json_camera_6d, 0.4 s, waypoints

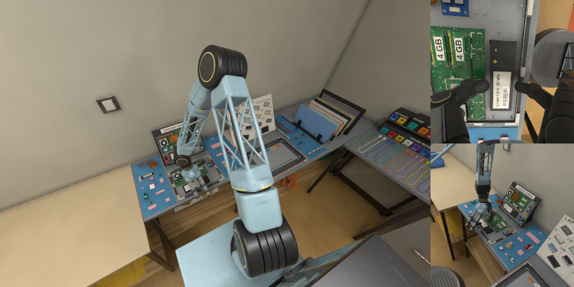R -119 237 1018, 17 64 75, 47 61 -63, 48, tips 0 -37 159, 30 121 160, 0 34 161, -30 124 157. Base. Camera 934, 0 -69 -72
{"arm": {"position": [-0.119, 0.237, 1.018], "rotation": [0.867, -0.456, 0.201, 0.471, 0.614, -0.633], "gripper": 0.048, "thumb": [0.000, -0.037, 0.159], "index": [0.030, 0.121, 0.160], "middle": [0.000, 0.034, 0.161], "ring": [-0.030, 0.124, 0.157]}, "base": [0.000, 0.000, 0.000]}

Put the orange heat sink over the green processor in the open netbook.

{"arm": {"position": [-0.169, 0.223, 1.012], "rotation": [0.943, -0.320, 0.097, 0.299, 0.680, -0.670], "gripper": 0.020, "thumb": [0.000, -0.024, 0.158], "index": [0.030, 0.125, 0.157], "middle": [0.000, 0.018, 0.161], "ring": [-0.030, 0.123, 0.158]}, "base": [0.000, 0.000, 0.000]}
